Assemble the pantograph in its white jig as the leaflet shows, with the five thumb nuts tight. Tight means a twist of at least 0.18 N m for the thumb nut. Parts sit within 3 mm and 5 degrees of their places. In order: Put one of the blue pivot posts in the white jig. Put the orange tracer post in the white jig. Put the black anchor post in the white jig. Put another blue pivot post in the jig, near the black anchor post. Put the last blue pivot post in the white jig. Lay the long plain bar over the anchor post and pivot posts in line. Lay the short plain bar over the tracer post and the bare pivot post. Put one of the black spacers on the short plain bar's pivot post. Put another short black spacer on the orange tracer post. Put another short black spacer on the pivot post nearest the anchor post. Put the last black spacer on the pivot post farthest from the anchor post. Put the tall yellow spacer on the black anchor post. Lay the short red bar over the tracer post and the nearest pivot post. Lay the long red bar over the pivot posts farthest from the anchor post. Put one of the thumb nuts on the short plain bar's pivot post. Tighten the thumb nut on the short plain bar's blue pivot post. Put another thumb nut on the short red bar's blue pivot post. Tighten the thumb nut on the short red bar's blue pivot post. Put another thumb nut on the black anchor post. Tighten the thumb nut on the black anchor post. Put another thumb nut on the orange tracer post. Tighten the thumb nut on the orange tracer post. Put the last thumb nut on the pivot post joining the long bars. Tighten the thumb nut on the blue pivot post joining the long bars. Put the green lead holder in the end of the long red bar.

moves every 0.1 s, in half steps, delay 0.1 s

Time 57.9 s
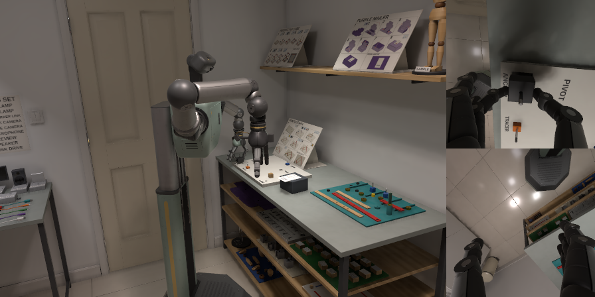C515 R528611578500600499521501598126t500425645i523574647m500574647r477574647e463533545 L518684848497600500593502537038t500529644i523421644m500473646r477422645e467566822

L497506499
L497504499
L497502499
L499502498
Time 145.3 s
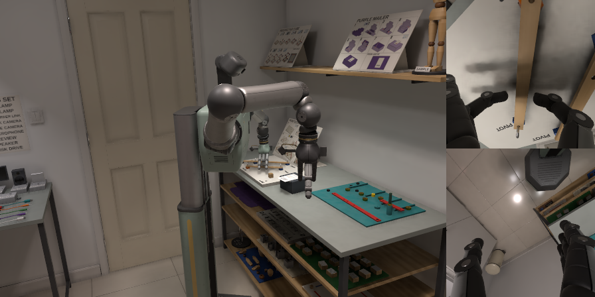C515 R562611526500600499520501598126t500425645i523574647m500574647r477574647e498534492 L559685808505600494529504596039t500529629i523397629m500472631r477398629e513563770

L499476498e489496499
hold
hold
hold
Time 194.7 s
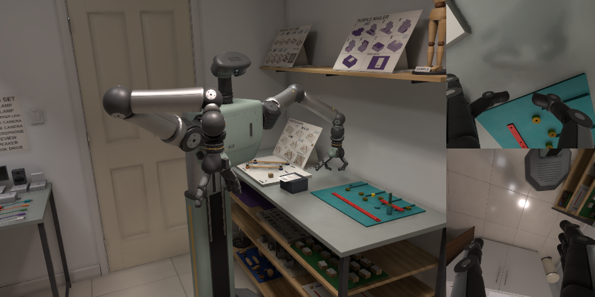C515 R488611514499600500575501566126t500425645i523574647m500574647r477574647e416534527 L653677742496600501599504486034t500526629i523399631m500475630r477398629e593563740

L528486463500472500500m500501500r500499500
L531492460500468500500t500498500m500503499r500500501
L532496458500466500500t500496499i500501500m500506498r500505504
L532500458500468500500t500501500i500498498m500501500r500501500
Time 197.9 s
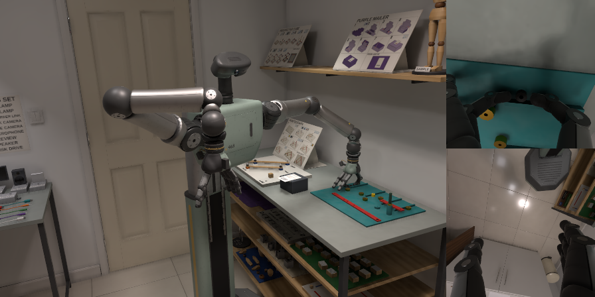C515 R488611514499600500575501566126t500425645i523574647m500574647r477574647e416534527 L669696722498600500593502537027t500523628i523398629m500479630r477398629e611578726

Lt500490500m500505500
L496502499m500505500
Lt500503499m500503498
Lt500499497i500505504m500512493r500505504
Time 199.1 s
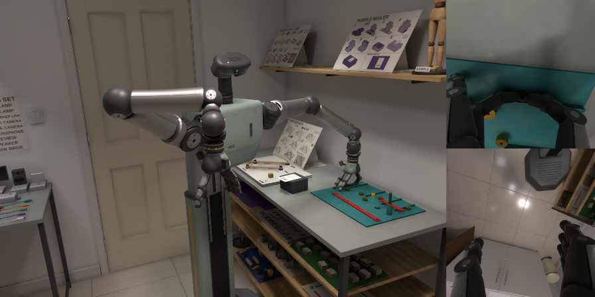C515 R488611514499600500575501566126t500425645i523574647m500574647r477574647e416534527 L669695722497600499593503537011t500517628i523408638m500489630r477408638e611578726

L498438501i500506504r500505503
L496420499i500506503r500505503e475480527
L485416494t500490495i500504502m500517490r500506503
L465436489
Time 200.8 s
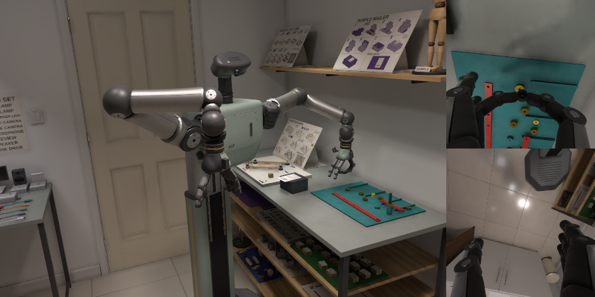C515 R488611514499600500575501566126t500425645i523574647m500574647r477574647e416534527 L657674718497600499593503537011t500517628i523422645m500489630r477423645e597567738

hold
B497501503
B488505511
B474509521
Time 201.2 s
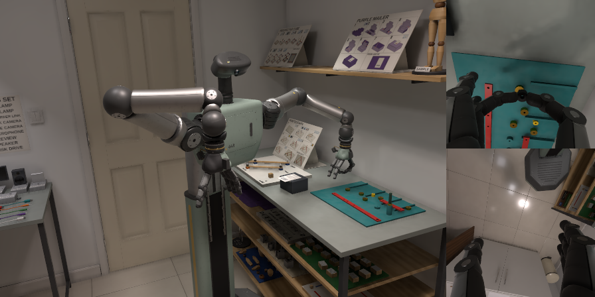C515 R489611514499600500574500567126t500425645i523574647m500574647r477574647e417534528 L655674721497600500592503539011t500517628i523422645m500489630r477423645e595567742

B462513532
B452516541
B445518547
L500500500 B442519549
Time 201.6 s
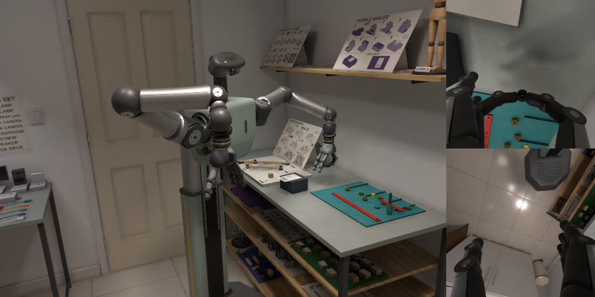C515 R494611532500600500568500574126t500425645i523574647m500574647r477574647e420534535 L640674753497600499588503547011t500517628i523422645m500489630r477423645e581567763

B443519548
B448517544
B456514538
B466511530
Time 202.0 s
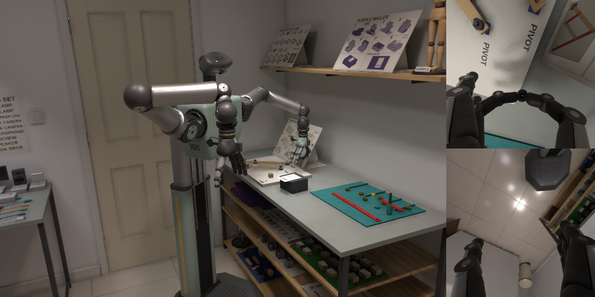C515 R499610559500600499556501583126t500425645i523574647m500574647r477574647e426534552 L610674800497600498580503560011t500517628i523422645m500489630r477423645e546567804

B479507519
B492503507
hold
hold
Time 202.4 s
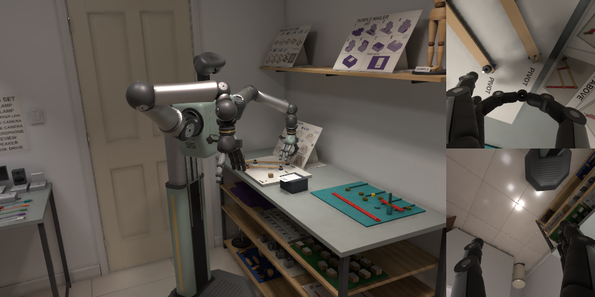C515 R499611564500600499553501585126t500425645i523574647m500574647r477574647e427534556 L602674809498600498578503563011t500517628i523422645m500489630r477423645e539567811

hold
hold
hold
hold
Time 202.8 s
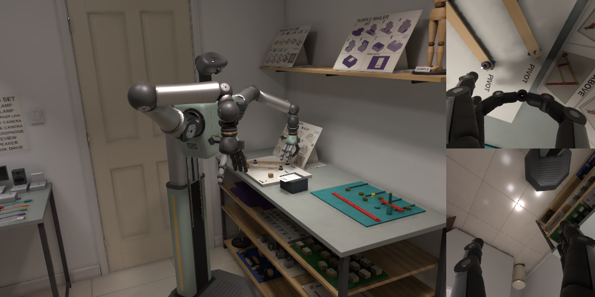C515 R500611564500600499553501585126t500425645i523574647m500574647r477574647e427534556 L602674808497600498578503563011t500517628i523422645m500489630r477423645e539567811

hold
hold
hold
L489500518500510500500
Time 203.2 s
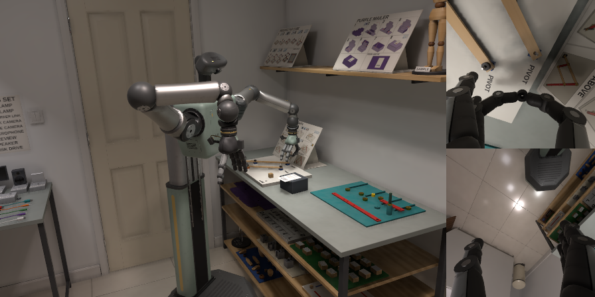C515 R500611564499600500553501585126t500425645i523574647m500574647r477574647e427534556 L603674808497600498578503563011t500517628i523422645m500489630r477423645e539568811

L483504537500520500500
L480506549500526500500
L481510551500528500500
L482514546500524500500
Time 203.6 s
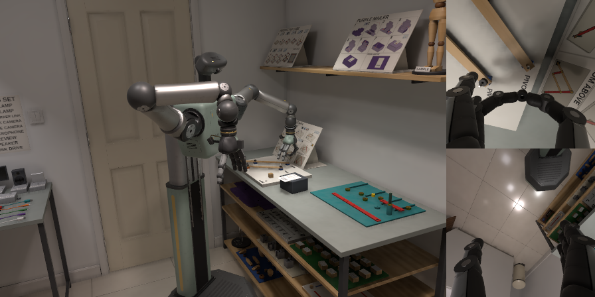C515 R500611564500600499553501585126t500425645i523574647m500574647r477574647e427534556 L599676818496600499588504548011t500517628i523422645m500489630r477423645e538566811

L483518539502520499500
L489524525501514497500
L493526511499508498500
L495514504
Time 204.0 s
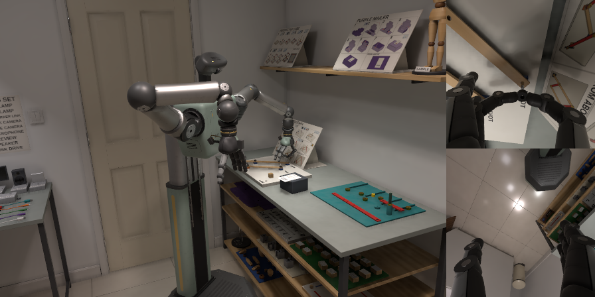C515 R500611564500600500553501585126t500425645i523574647m500574647r477574647e427534556 L597681824497600499592503538011t500517628i523422645m500489630r477423645e539566810

L496504501
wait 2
L497498499
L497502499501500502500
L497504499
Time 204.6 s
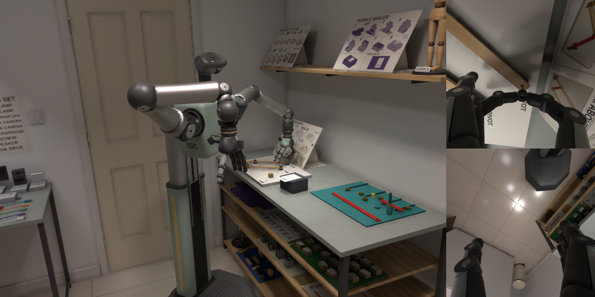C515 R500611564500600500553501585126t500425645i523574647m500574647r477574647e427534556 L597682824497600499593503538011t500517628i523422645m500489630r477423645e540567810

L498506501
L498506501
L497506499
hold
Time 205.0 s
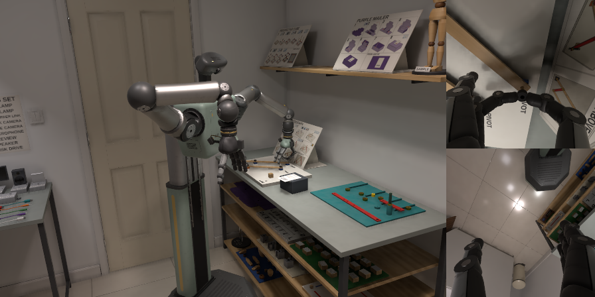C515 R500611564500600499553501585126t500425645i523574647m500574647r477574647e427534556 L597684824496600500593504538011t500517628i523422645m500489630r477423645e540567810

hold
hold
L498506501
L498514501
L497516499
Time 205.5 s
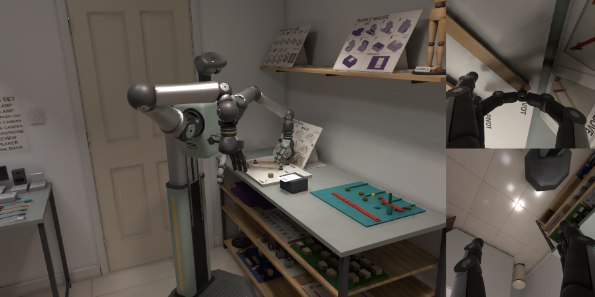C515 R500611564500600500553501585126t500425645i523574647m500574647r477574647e427534556 L597685824496600500593504538011t500517628i523422645m500489630r477423645e542568810

L497514499
hold
Lt500494497m500512492
Lt500498499m500504498
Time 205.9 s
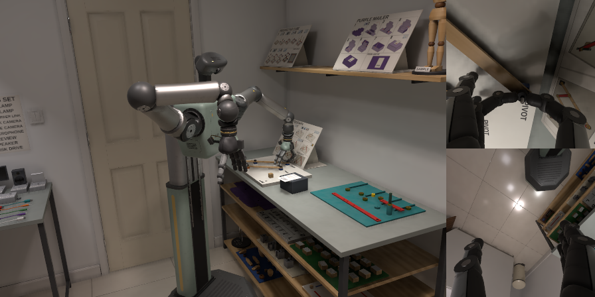C515 R500611564500600499553501585126t500425645i523574647m500574647r477574647e427534556 L597688824496600500593504538011t500517628i523422645m500489630r477423645e542569809

Lt500501500m500500501
Lm500499500
Lt500501500
Lt500501500m500499499
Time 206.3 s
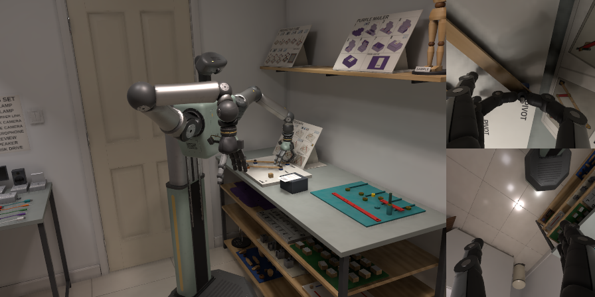C515 R500611564500600500553501585126t500425645i523574647m500574647r477574647e427534556 L597688824496600500593504538014t500519628i523422645m500488631r477423645e542569809

Lt500503500i500497499m500496500r500497499
Lt500507500i500490495m500490499r500490495
Lt500509501i500486492m500490500r500486493
Lt500505501i500487492m500493500r500483490
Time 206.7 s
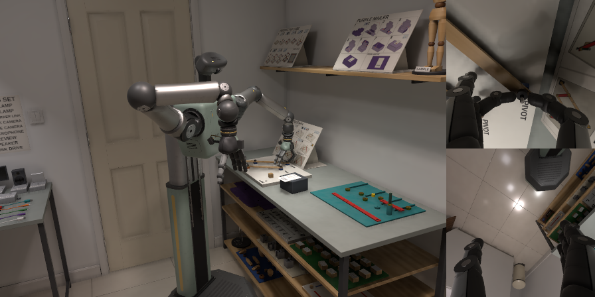C515 R500611564500600499553501585126t500425645i523574647m500574647r477574647e427534556 L597688824496600500593504538023t500522628i523416643m500482630r477418643e542569809

Lt500501500i500489492r500485490
Lt500499500i500490492r500489492
L497496499i500491493r500493494
L497482499t500501500m500498500
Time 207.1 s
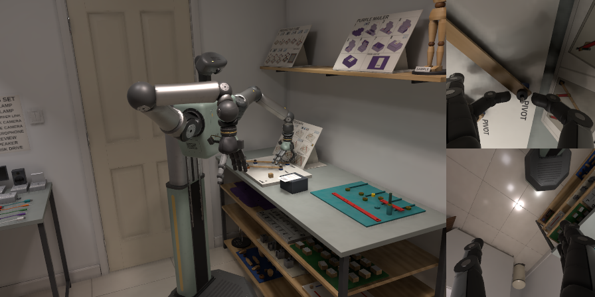C515 R500611564500600499553501585126t500425645i523574647m500574647r477574647e427534556 L597688824496600500593504538031t500525628i523404635m500477630r477402633e542569809

L498464501r500498498
L498442501i500499499m500498500e472488509
L497430499e471480508
L496436499e478482505
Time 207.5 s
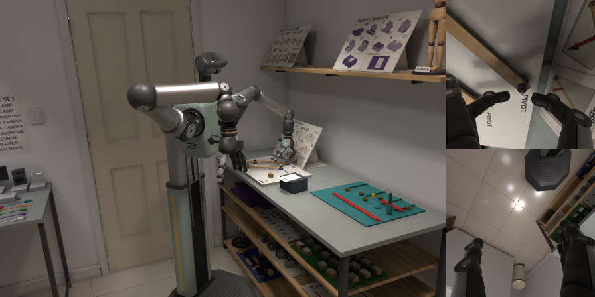C515 R500611564500600499553501585126t500425645i523574647m500574647r477574647e427534556 L597681824496600500593504538033t500526628i523398629m500476631r477398630e539567810

L496450499e488486502
L500470500i500498498
hold
hold
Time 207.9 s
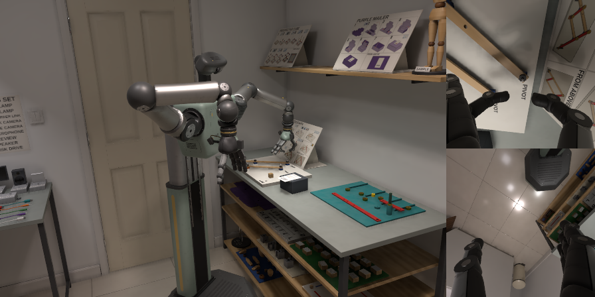C515 R500611564500600500553501585126t500425645i523574647m500574647r477574647e427534556 L597670824496600500593504538034t500526628i523399631m500475631r477398629e535563811

hold
Li500497497
L497498499 B504498498
B512494495
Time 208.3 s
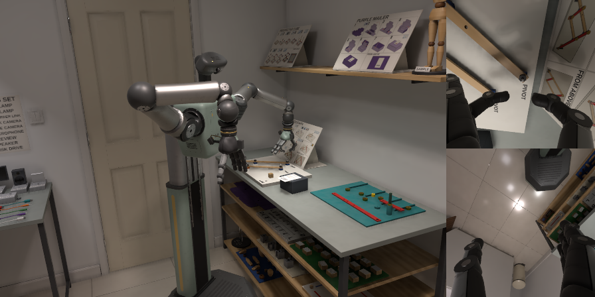C515 R499611564500600499553501585126t500425645i523574647m500574647r477574647e427534555 L597671823496600499593504538034t500526628i523399631m500475631r477398629e536563810

B521490491
L502496493502500499500 B529486487
B537482484
B544478481
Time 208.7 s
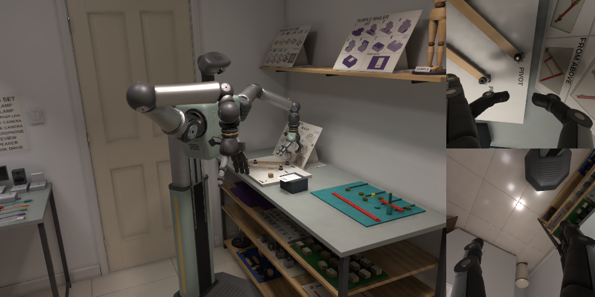C515 R502611551500600499556501583126t500425645i523574647m500574647r477574647e429534545 L609671807496600500594503534034t500526628i523399631m500475631r477398629e547563797

B549475478
B553473476
B557472475
B561469473
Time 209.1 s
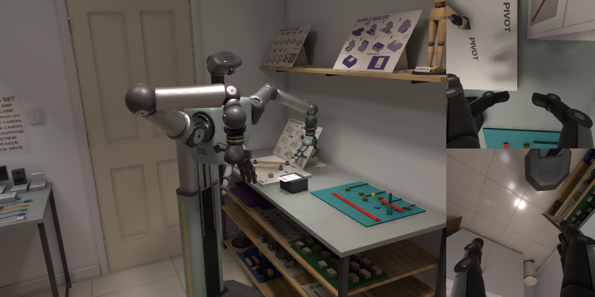C515 R505611527500600499562501579126t500425645i523574647m500574647r477574647e433534526 L630670775496600500596504528034t500526628i523399631m500475631r477398629e568563769

B562468472
B563468472
B560470473
B559470473
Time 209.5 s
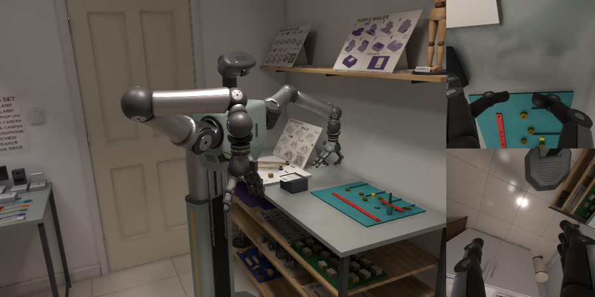C515 R507611498499600500568501573126t500425645i523574647m500574647r477574647e434534504 L652670734496600501598504519034t500526628i523399631m500475631r477398629e589563734

B555472475
B551474477
B546477480
B539481483
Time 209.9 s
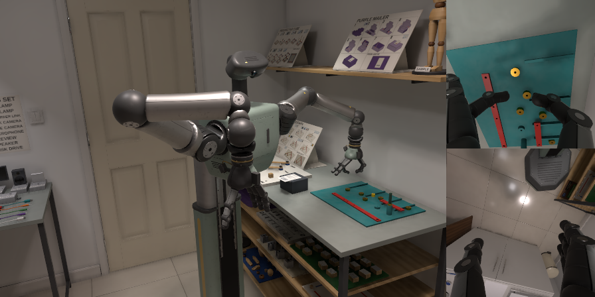C515 R507611474499600500573501568126t500425645i523574647m500574647r477574647e434534485 L668670700496600501599504513034t500526628i523399631m500475631r477398629e605563704

B532485486
B524488489
B516492493
B507497496
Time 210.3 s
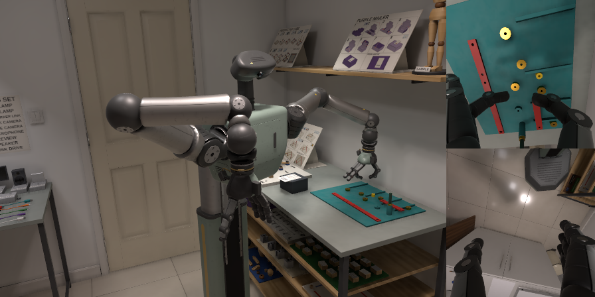C515 R506611462500600500575500566126t500425645i523574647m500574647r477574647e434534476 L674670682496600501600504509034t500526628i523399631m500475631r477398629e612563689

hold
hold
hold
hold
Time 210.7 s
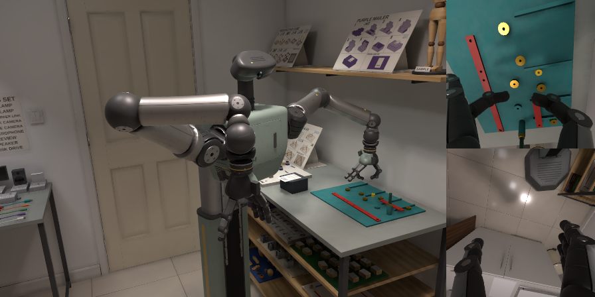C515 R506610463500600499576501566126t500425645i523574647m500574647r477574647e434534476 L675671683496600501600504509034t500526628i523399631m500475631r477398629e612563688

hold
hold
hold
hold
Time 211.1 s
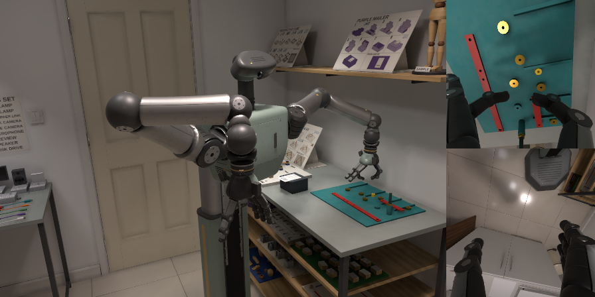C515 R506611462499600500576501566126t500425645i523574647m500574647r477574647e434534475 L675670682496600501600504509034t500526628i523399631m500475631r477398629e612563688

hold
L500498500500484500500t500499500i500498498m500501500
L503500501500470500500m500502499
L503500501500464500500t500496499i500500499m500506498r500503503
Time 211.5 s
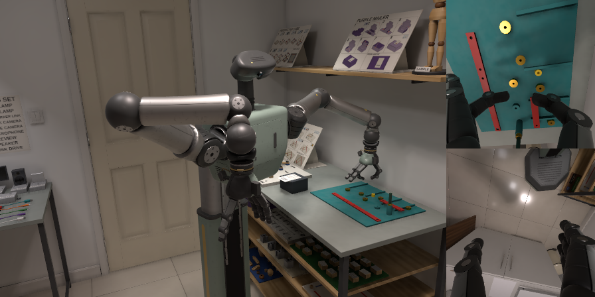C515 R506611462499600500576501566126t500425645i523574647m500574647r477574647e434534475 L675671682496600501598504520033t500526628i523400631m500476630r477398629e613564688

L501500502500464500500t500499500i500498498m500501500r500499500
L501500502500464500500t500497500i500499499m500504499r500502502
L501500502500464500500t500500501m500498501r500499499
L503500501500464500500r500499499
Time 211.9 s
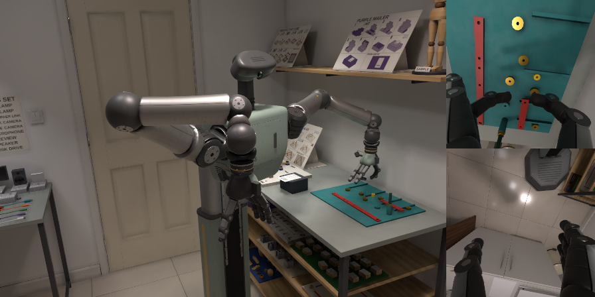C515 R506611462499600500576501566126t500425645i523574647m500574647r477574647e434534475 L676671682496600499589504546027t500524629i523402633m500479630r477400632e613565688

L503500501500464500500i500496496
L501500502500464500500
L501500502500464500500
L501500504500464500500i500498498e499512503
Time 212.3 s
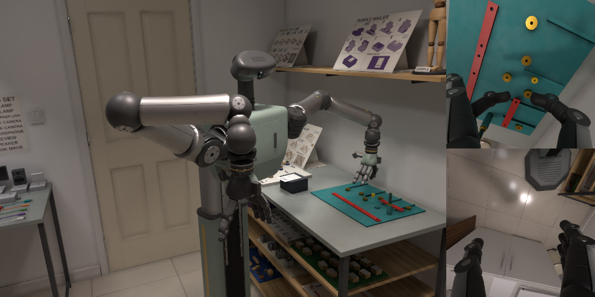C515 R506611462499600500576501566126t500425645i523574647m500574647r477574647e434534475 L677672683497600498573504568030t500524629i523402633m500477630r477399631e613566688

L501500504502464499500
L503500501501464497500r500498498
L501500502500464500500i500498498
L501500502500464500500
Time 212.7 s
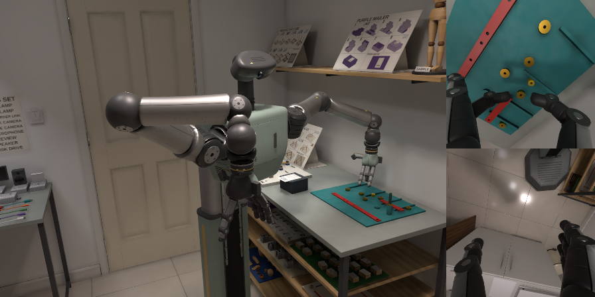C515 R506611462499600500576501566126t500425645i523574647m500574647r477574647e434534476 L678672683497600498552503585030t500524629i523404635m500477630r477399631e613568688

L503500501500464500500i500497497
L503500501499464498500
L503500501499464498500i500495496
L501500502500464500500
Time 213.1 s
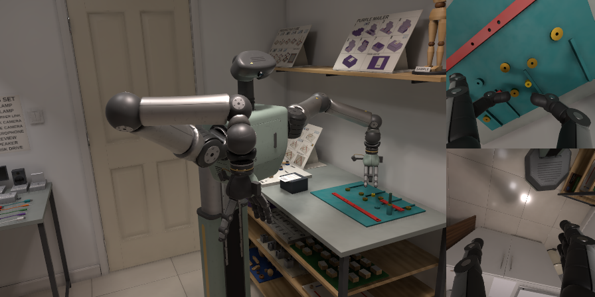C515 R506611462499600500576501566126t500425645i523574647m500574647r477574647e434534476 L679673683499600498530503595030t500524629i523405636m500477630r477399631e613569688

L501500502500466500500
L501502502500466500500i500496497e499514503
L503502503500464500500i500496496
L503500501500464500500
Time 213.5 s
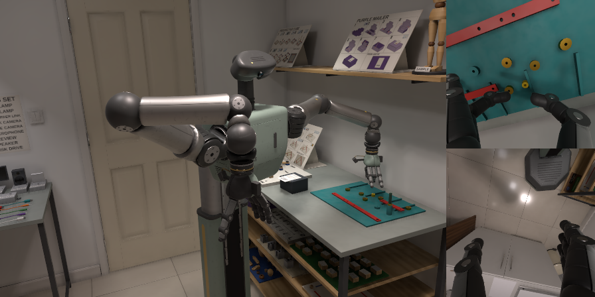C515 R506611462499600500576501566126t500425645i523574647m500574647r477574647e434534475 L680674684499600497500503600030t500524629i523400631m500477630r477399631e613572689

L501500502500464500500
L501502502500464500500
L501502502500464500500
L503500501500464500500
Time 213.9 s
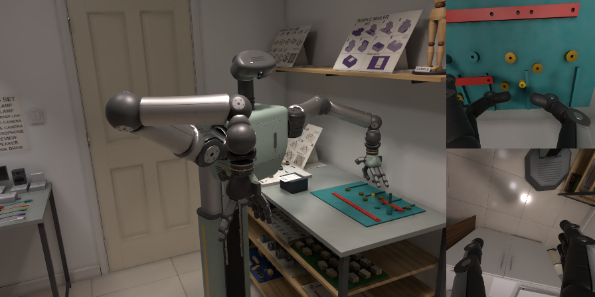C515 R506611462499600500576501566126t500425645i523574647m500574647r477574647e434534475 L681674684500600497477503597030t500524629i523398629m500477630r477399631e613572689

L503500501500464500500
L503502501499464498500
L501502502499464498500
L501502502500464500500
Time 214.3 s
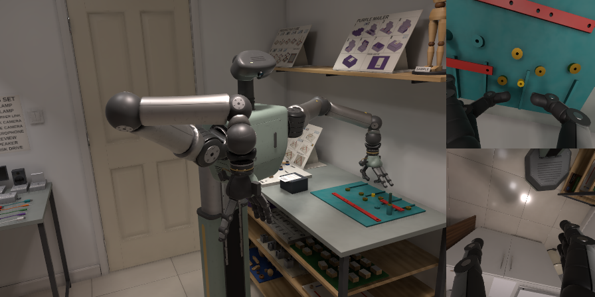C515 R506611462499600500576501566126t500425645i523574647m500574647r477574647e434534475 L682675684501600497451503587030t500524629i523397629m500477630r477399631e613573689

L501502502500466500500
L503502501500464500500e502510499
L501502502502464499500
L501502502502464499500
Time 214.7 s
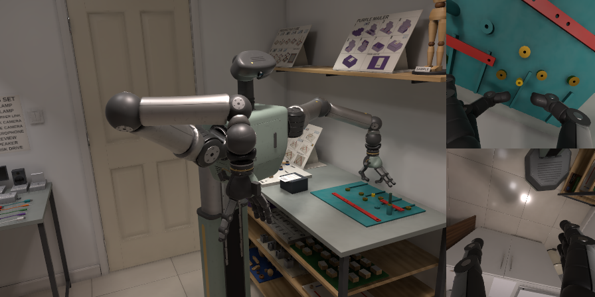C515 R506611462499600500576501566126t500425645i523574647m500574647r477574647e434534475 L682676685502600498429503571030t500524629i523397629m500477630r477399631e613575689

L503502501500464500500
L503502501500464500500
L503504501500464500500
L501504502500464500500
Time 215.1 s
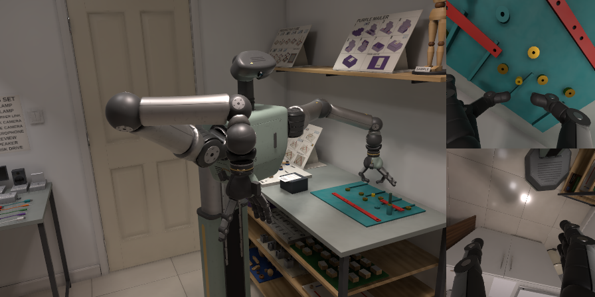C515 R506611462499600500576501566126t500425645i523574647m500574647r477574647e434534476 L683677685502600499411502546030t500524629i523397629m500477630r477399631e614576688

L501504502499464498500e499514503
L501504502499464498500
L501504502500464500500
L503504501500464500500
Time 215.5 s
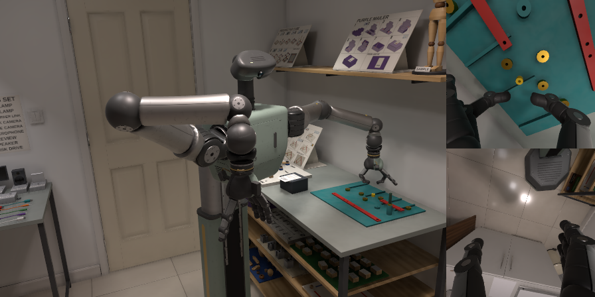C515 R506611462500600500576501566126t500425645i523574647m500574647r477574647e434534475 L684678686503600500403503523030t500524629i523397629m500477630r477399631e614578688

L503506501500464500500
L503508501500464500500
L503508501500464500500
L503508501500466500500
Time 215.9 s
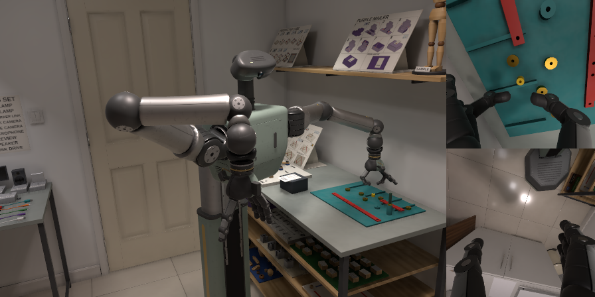C515 R506611462499600500576501566126t500425645i523574647m500574647r477574647e434534475 L685681686503600501400503493030t500524629i523397629m500477630r477399631e616580687

L501508502500468500500
L499504503502478499500
L498500501
hold
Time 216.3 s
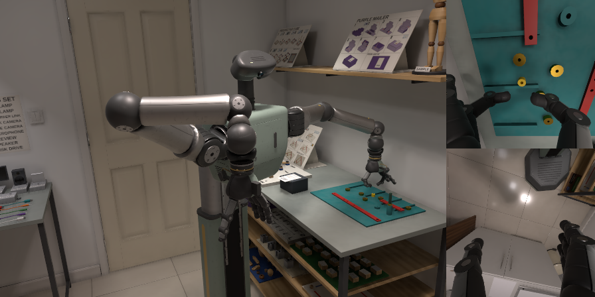C515 R506611462499600500576501566126t500425645i523574647m500574647r477574647e434534475 L686682686503600502403503477030t500524629i523397629m500477630r477399631e616580686

hold
L498506501499488498500
L501516502500476500500
L501524502500478500500
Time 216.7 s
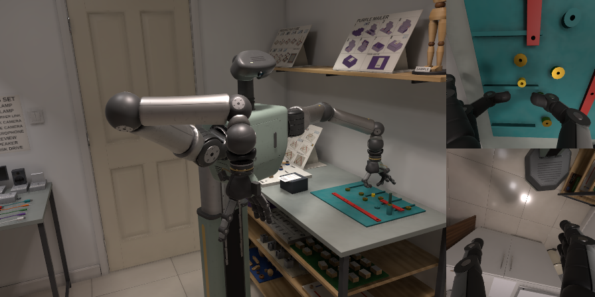C515 R506611462500600500576501566126t500425645i523574647m500574647r477574647e434534475 L686684686503600502404503471030t500524629i523397629m500477630r477399631e616580686

L500526500500486500500
L498516501
L498504501
L497498499499500498500
